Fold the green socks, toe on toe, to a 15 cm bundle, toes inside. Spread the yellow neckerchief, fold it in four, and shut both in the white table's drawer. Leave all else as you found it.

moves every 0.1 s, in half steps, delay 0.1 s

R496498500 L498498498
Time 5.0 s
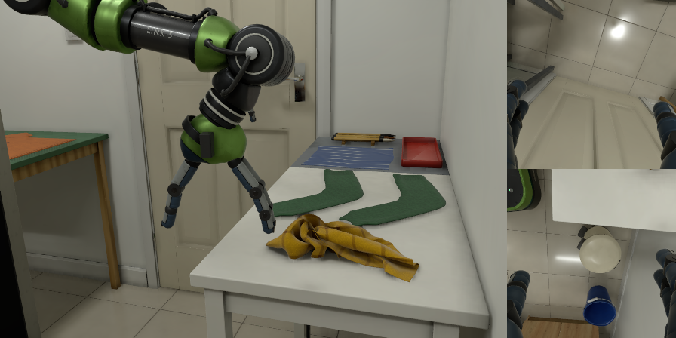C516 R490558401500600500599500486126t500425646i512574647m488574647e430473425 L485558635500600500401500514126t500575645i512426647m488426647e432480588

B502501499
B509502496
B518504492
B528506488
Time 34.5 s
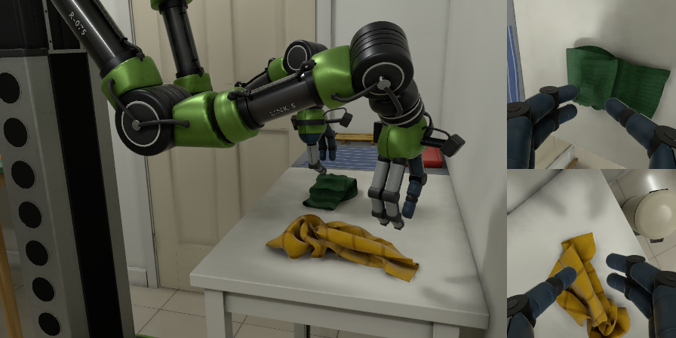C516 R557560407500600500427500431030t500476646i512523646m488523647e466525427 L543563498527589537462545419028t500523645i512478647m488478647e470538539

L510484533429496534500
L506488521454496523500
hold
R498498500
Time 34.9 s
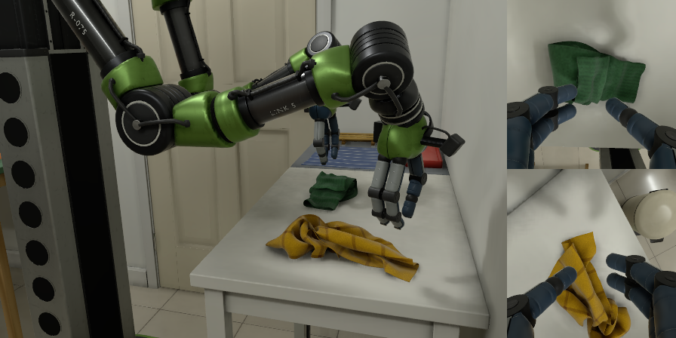C516 R557560408500600500427500431030t500476646i512523646m488523647e466525427 L545560503508600498459501409029t500524645i512477647m488477647e472538544

hold
hold
L516506521511496494500t500499501i500502500m500502500
L537512544520494488500t500497499i500503499m500503499
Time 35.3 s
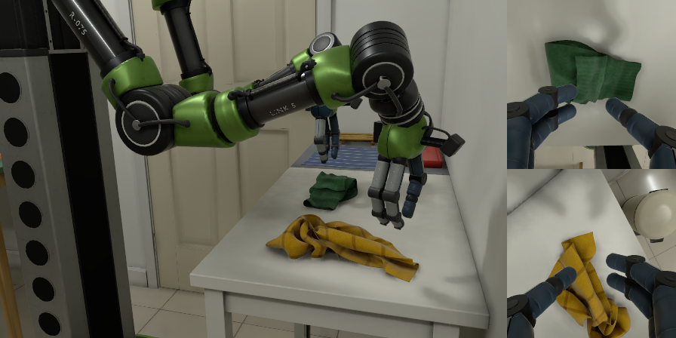C516 R557560407500600500427500431030t500476646i512523646m488523647e466525427 L545560503506600495459498409029t500524645i512477647m488477647e472538545

L552518561530492484500t500499500i500502500m500502500
L555522565532492486500t500496499i500504499m500504499
L544532551531496492500t500500501i500500501m500500501
L528542531528500499500
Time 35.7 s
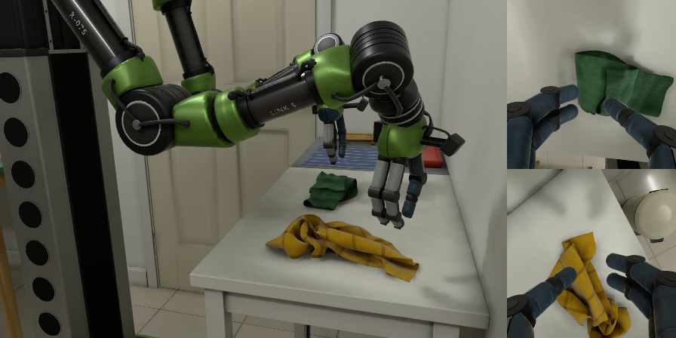C516 R557560408500600500427500431030t500476646i512523646m488523647e466525427 L552563511513599508463513408025t500522645i512479646m488479646e474538545

L507552507522506506500
L491554487514506508500t500501500
L476538468507504507500
L465516454503502504500
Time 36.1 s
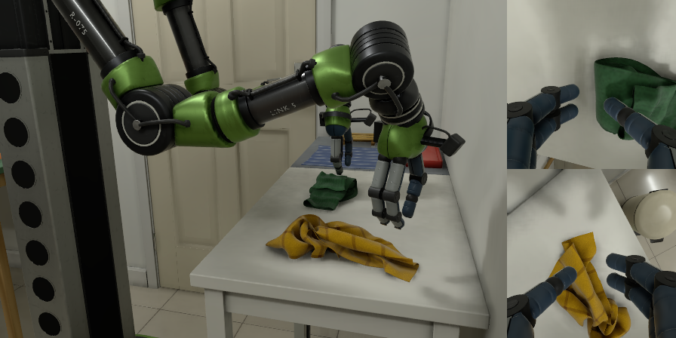C516 R557560408500600500427500431030t500476646i512523646m488523647e466525427 L556571514511597522462524411026t500522646i512479647m488479647e477537543

L457496443i500500499
L451486438
L448478432
L445470427
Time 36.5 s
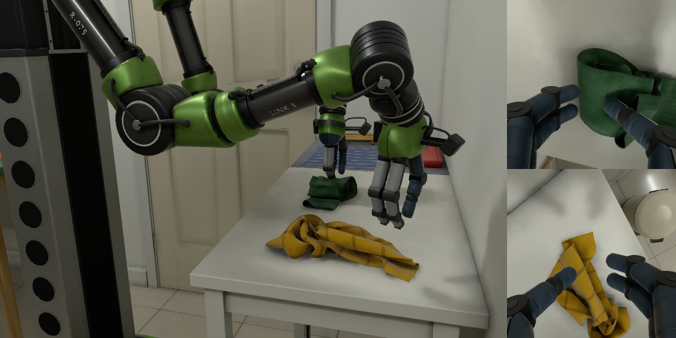C516 R557560408500600500427500431030t500476646i512523646m488523647e466525427 L550572506510597523461525412025t500522645i512479647m488479647e474538541

L445454425
L447440423
L457436415496496501500
L471442400493492503500
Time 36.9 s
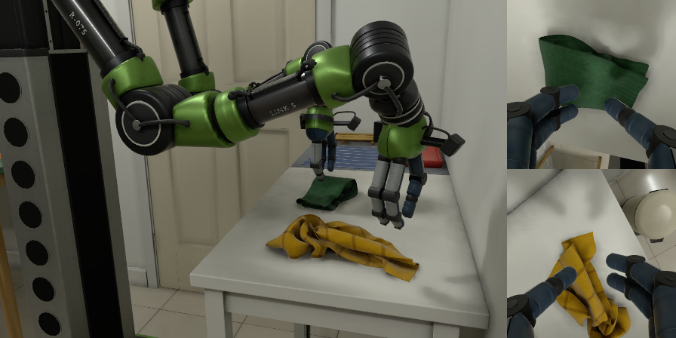C516 R557560408500600500427500431030t500476646i512523646m488523647e466525427 L541566494510597523461525412026t500522645i512479646m488479647e473538539

L496464381487486505500
L515482365481482506500
L529498356477478506500
L535504351475476507500
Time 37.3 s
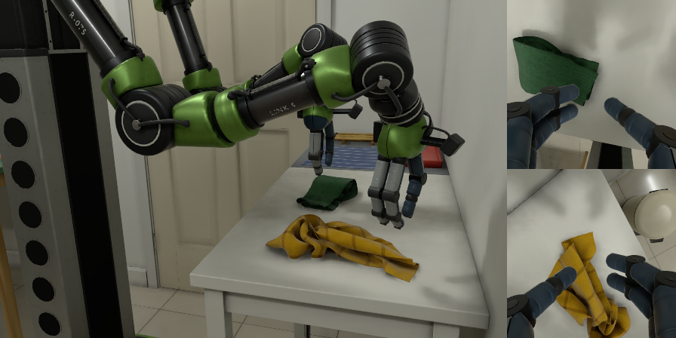C516 R557560408500600500427500431030t500476646i512523646m488523647e466525427 L539559475507598518466519408026t500522645i512479646m488479647e478535531

L539506350473476507500
L536506357475478507500
L525504397480484504500
L514502444
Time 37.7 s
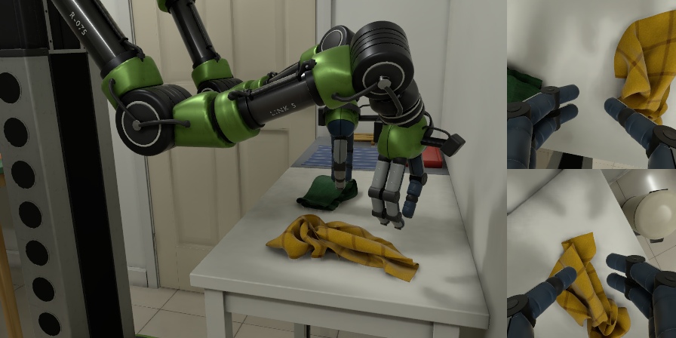C516 R557560407500600500427500431030t500476646i512523646m488523647e466525427 L544560450501600506478506403026t500522645i512479646m488479647e487529520

L505500485494496499500
hold
hold
hold
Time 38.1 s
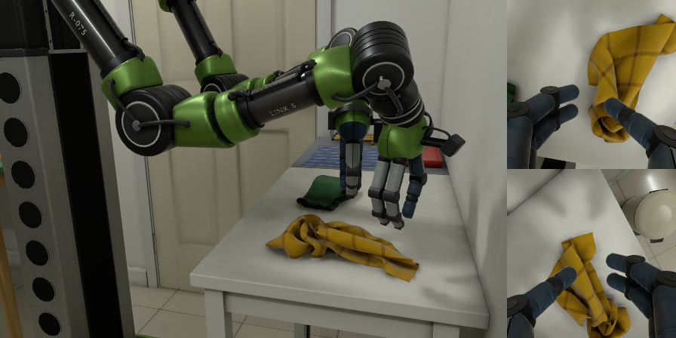C516 R557560407500600500427500431030t500476646i512523646m488523647e466525427 L546560443500600501482501402026t500522645i512479646m488479647e488527517

hold
R507542517500490500500t500502500i500498500m500498500 L493544487500504500500
R514582530498482500500t500504499m500497500 L487584474502510500500
R514604532498480502500t500502500m500498500 L485606474
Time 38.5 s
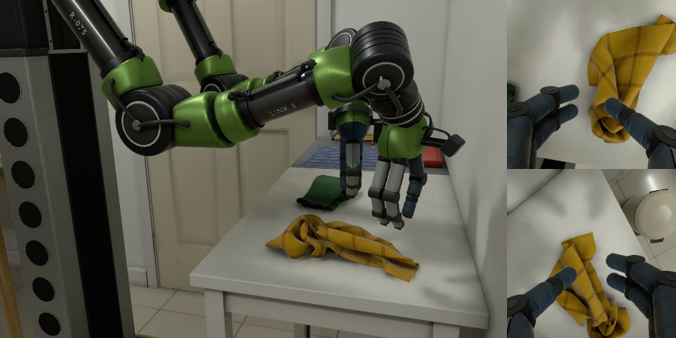C516 R557561408500600500428500431030t500476646i512523646m488523647e466525427 L546561442500600500482500402026t500522645i512479646m488479647e488527517

R510594522498486500500 L490594481502508500500
R504578511 L497578493
R499566506 L498566498
R496546503 L496544503
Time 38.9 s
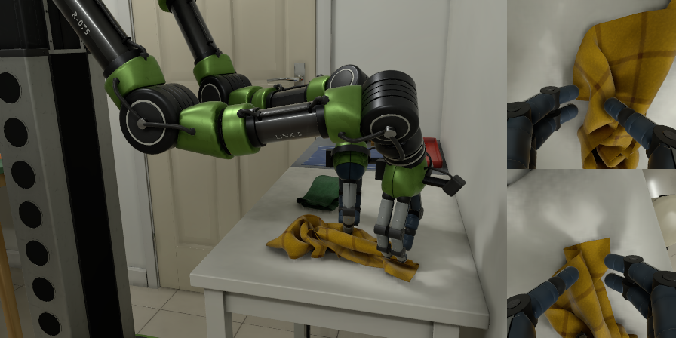C516 R560577412499600500434499424026t500478646i512522646m488521647e467524428 L545577439500600502477502403026t500522645i512479646m488479647e488527516

L496524503
hold
Rt500499500
R498508500500500502500 Lt500501501
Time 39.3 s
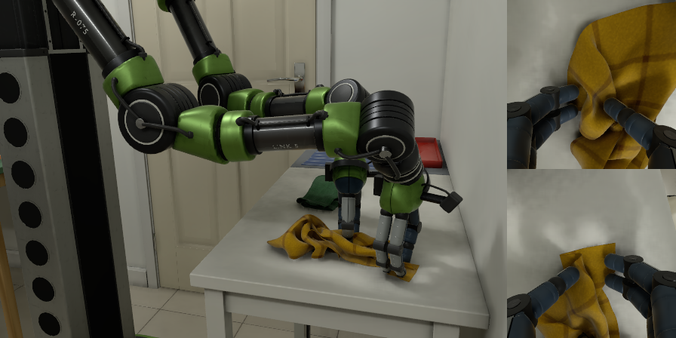C516 R560582412500600500435500424025t500479645i512522646m488521647e467524428 L545582438500600501477501403025t500521645i512479646m488479647e487527516

Rt500498500 Lm500500499
Rt500498501 L499508504502500500500
Lt500502501
Rt500503501i500496500m500495500 Lt500497501i500504500m500505500
Lm500504500
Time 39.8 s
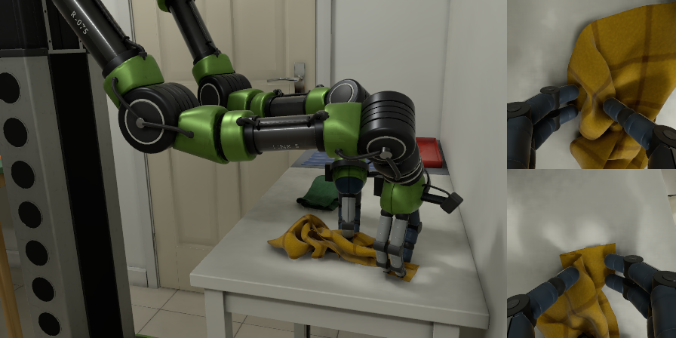C516 R560582412500600500435500424025t500479645i512522646m488521646e467524428 L545582438500600501477501403025t500521645i512479646m488479646e487527516

Rt500504500i500496500 Li500504500m500504500
Rt500499500i500496500m500495500 Lt500502500i500504500m500504500
Ri500496500m500495500 Lt500502500i500504500m500504500
Ri500496500m500495500 Li500504500m500504500
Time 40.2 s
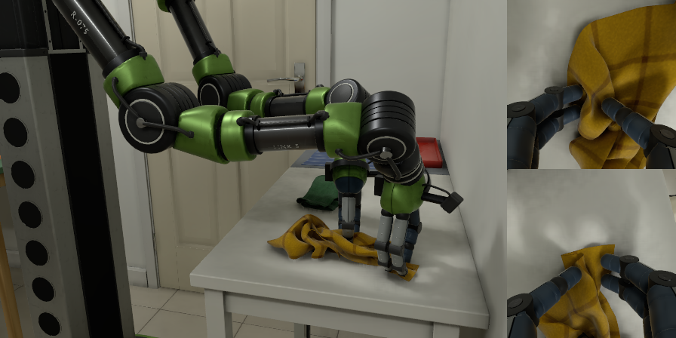C516 R560582412500600500435500424019t500481645i512517646m488516646e467524428 L545582438500600500477500403019t500519645i512483646m488483646e487527516

Ri500496500m500495500 Li500504500m500504500
R496506501t500498501i500496500m500495500 Lt500502501i500504500m500504500
Ri500496500m500495500 Li500504500m500504500
Ri500496500m500495500 Li500504500m500505500
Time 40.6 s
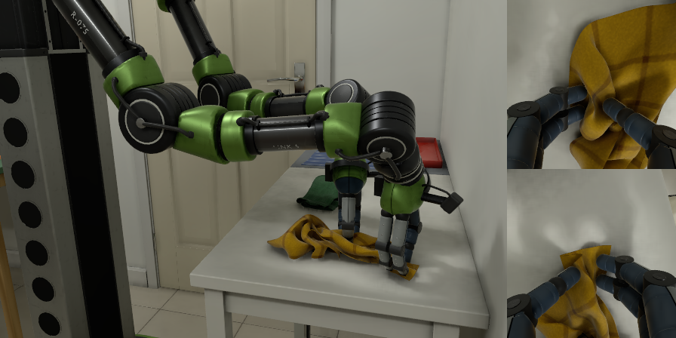C516 R560582412500600500435500424015t500480645i512513646m488510646e467524428 L545582438500600501477501403015t500520645i512487646m488488646e487527516

Ri500496500m500495500 Li500505500
Ri500496500m500495500 Lm500505500
Ri500495500m500495500 Li500505500m500505500
Ri500495500m500495500 Li500505500m500505500
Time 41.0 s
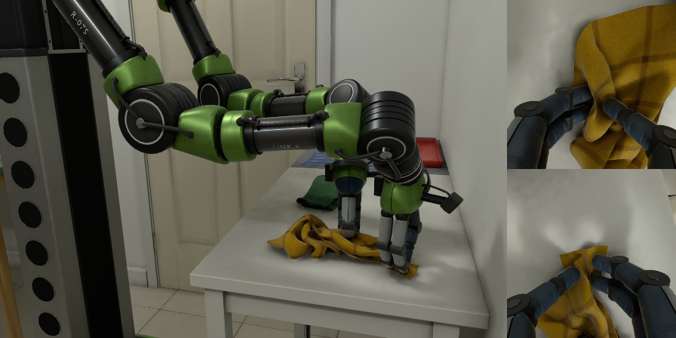C516 R560582412500600500435500424010t500480645i512509646m488505647e467524428 L545582438500600501477501403011t500520645i512492646m488493646e487527516

Ri500495500 Li500505500m500505500
Ri500495500 Li500505500m500504500
Rt500500501i500499500m500499500 Lt500496499i500503498m500504498
Rt500509497i500494496m500493496 Lt500486495i500510494m500510494
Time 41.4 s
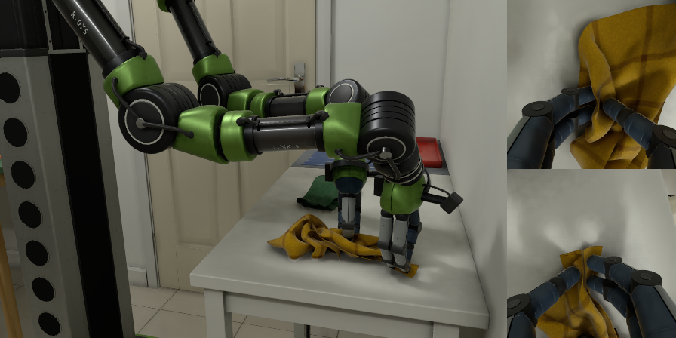C516 R560582412500600500435500424005t500480645i512503647m488501647e467524428 L545582438500600501477501403006t500521645i512497647m488498647e487527516

Rt500518493i500487493m500486493 Lt500477491i500516491m500516491
Rt500524489i500483490m500482489 Lt500479490i500515491m500515491
Li500514492
Ri500486492m500484491 Lt500482492i500513493
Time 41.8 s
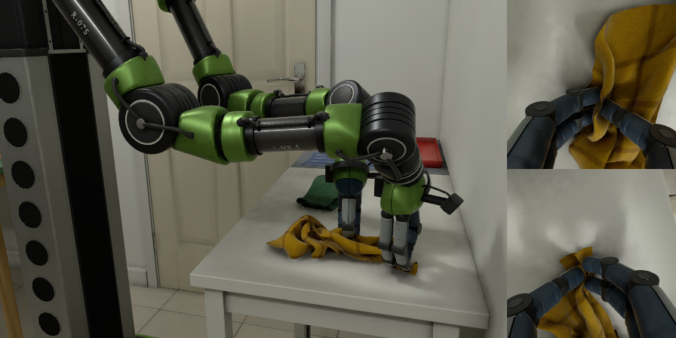C516 R560583412500600500435500424000t500484643i512499644m488498645e467524428 L545583438500600501477501403000t500514643i512502644m488502644e487527516

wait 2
R493466503 L493468505
R485430507 L488432510
R470404514 L477406521
R448404524500502500500m500484491 L466404535
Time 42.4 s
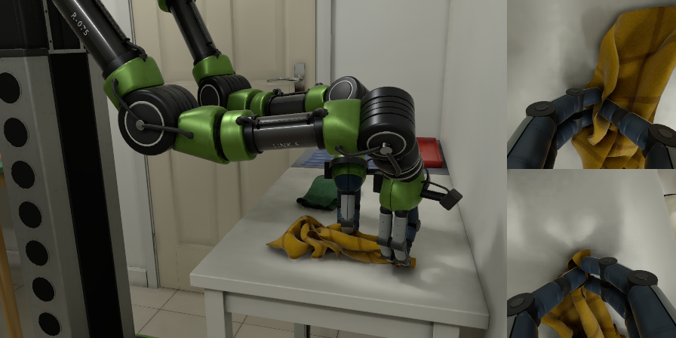C516 R559579412499600500435500424000t500486643i512498644m488498645e466525429 L544579439500600501477501403000t500514643i512502644m488502644e487527517

R416422539500504500500 L452422558
R390436552500506500500 L439438577
R371448561500506500500 L432448592
R364452567500506502500 L429452597
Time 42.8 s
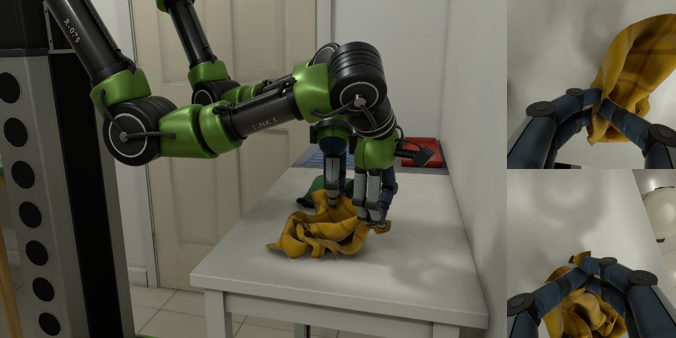C516 R548565417500600500433500425000t500486643i512498644m488498645e457531432 L538565446501600501477501403000t500514643i512502644m488502644e482531522

R361454569502506502500 L428452601500500502500
R361454569502506502500 L428454601
R360454567502506502500 L428454601500500502500
R360454567500508502500 L426454602
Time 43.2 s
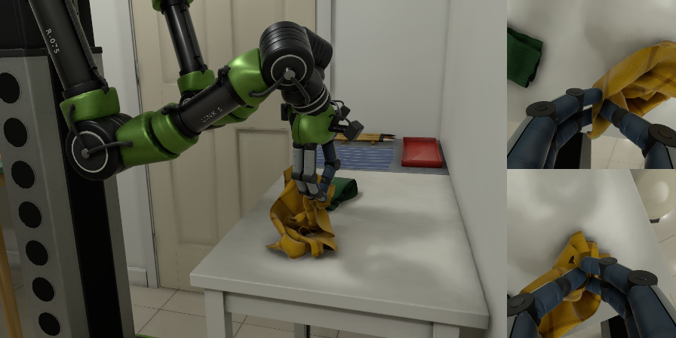C516 R526557428501600500431501428000t500486643i512498644m488498645e438538439 L526557462501600501477501403000t500514643i512502644m488502644e472537533

R360454567500508502500 L426454602
R368456564 L431456595
R403468545500504502500 L450468569
R446482525m500484491 L473482538m500514492
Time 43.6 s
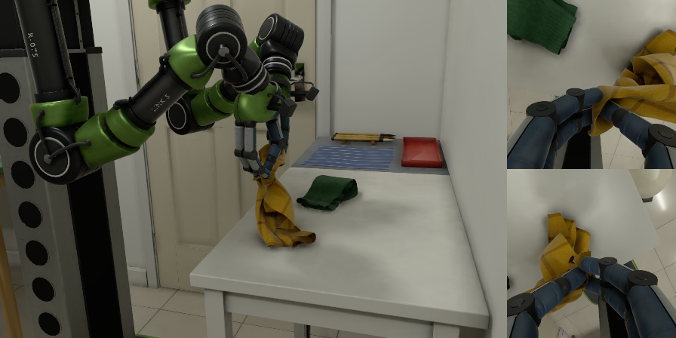C516 R503550439501600500428501431000t500486643i512498644m488498645e420540445 L514550478501600500477500403000t500514643i512503644m488502644e462540543

hold
Li500512493
hold
hold
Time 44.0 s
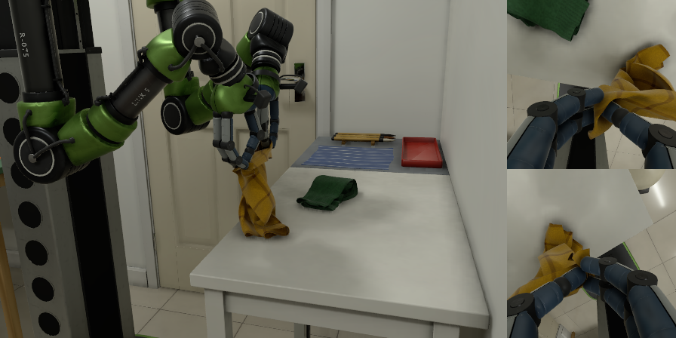C516 R497547442501600500427501431000t500486643i512498644m488497645e415540447 L510547483500600501476501403000t500514643i512504644m488502644e460540545

R498496498 L499498504
R498488498500500500500e502490500 L499488504e500490500
R498474498e502474500 L501476504e500474500
R500460498e500458500 L502458502e500458500
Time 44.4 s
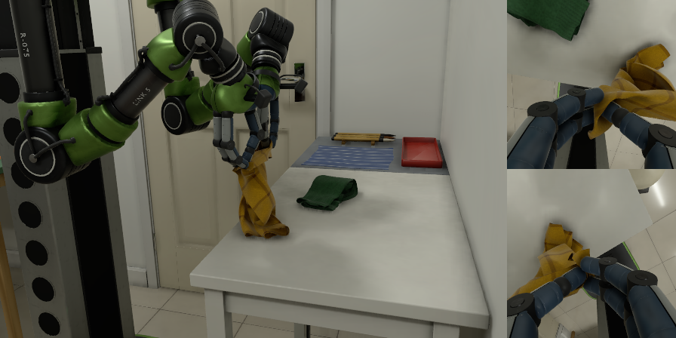C516 R497547442500600500427500431000t500486643i512498644m488497645e415540447 L510547483500600501476501403000t500514643i512504644m488502644e460540545

R498444498e504448499 L502444502e502448500
R498436498e508444498 L500434502e506444497
R498434498e510444498 L500434502e506444497
R498438498e506446499 L500438502e504444497
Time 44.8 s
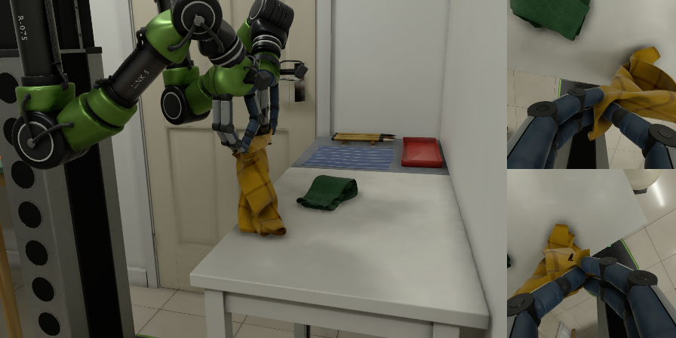C516 R497539442500600501427501431000t500486643i512498644m488497645e415533447 L510539483500600501476501403000t500514643i512504644m488502644e460532545

R500442498e504446499 L500444502e502446500
R500444498e502446500 L500446502e500446500
R500446498e502446500 L500446502e500446500
R498446498e502446500 L500446502e500446500
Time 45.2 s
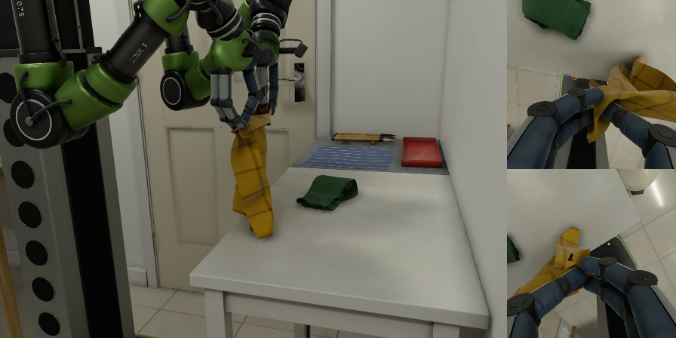C516 R497529442500600501427501431000t500486643i512498644m488497645e416524446 L510529483500600501476501403000t500514643i512504644m488502644e461523544

R498448498e500446500 L500448502e500446502
R498448498e500446500 L502448502e500446502
R498448498e500446500 L503448504e498446502
R500448498e502446500 L501446504e500446502
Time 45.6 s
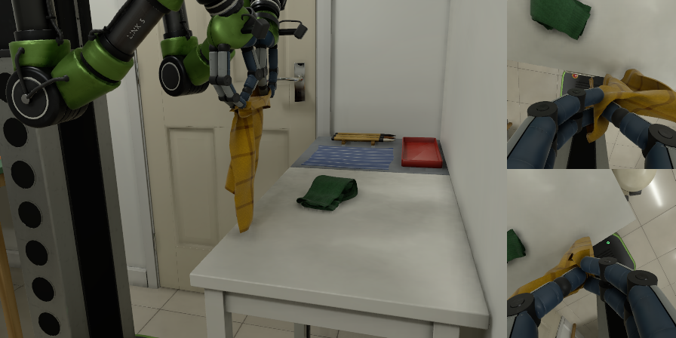C516 R497520442500600501427501431000t500486643i512498644m488497645e416515446 L510520483500600501476501403000t500514643i512504644m488502644e460514544

R500448500e500446500 L500448502e498446502
R500456500e494444501 L500456502e495446505
R498468498e492454502 L500468502e493456505
R498484498
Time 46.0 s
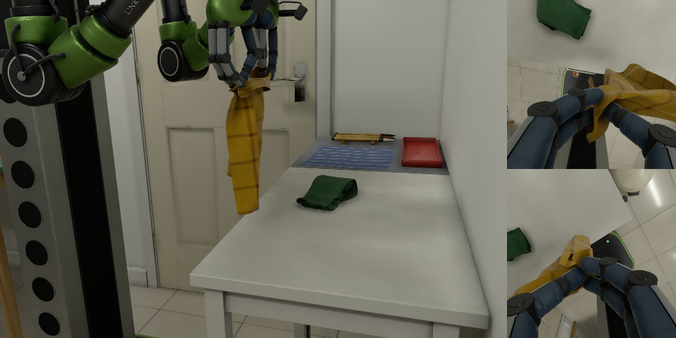C516 R497511442500600501427501431000t500486643i512498644m488497645e416506446 L510511483500600501476501403000t500514643i512504644m488502644e460505545

hold
hold
hold
hold
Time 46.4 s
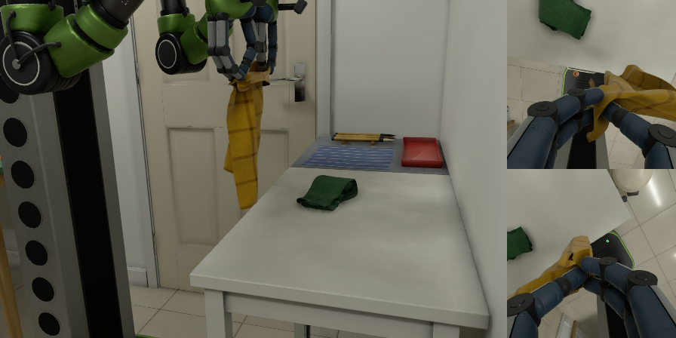C516 R497509442500600501427501431000t500486643i512498644m488497645e415502447 L510509483500600501476501403000t500514643i512504644m488502644e460502545

hold
hold
hold
hold
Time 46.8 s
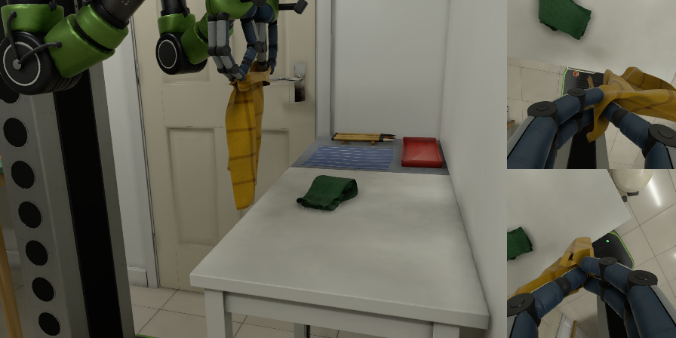C516 R497509442500600501427501431000t500486643i512498644m488497645e415502447 L510509483500600501476501403000t500514643i512504644m488502644e460502545

R480534500 L483536505498498500500
R465570499 L471570506498498498500
R472600481498500500500 L477600488
R496608458 L499606464497500496500
